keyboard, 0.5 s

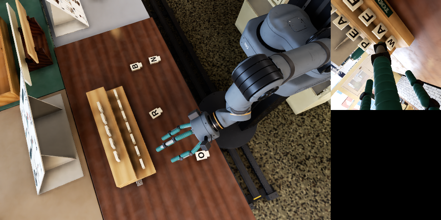R 10 849 186, -80 50 -33, 46 86 20, 89. Base. Camera 1013, 1 93 37, 100 -1 0

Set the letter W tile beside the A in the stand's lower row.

esc
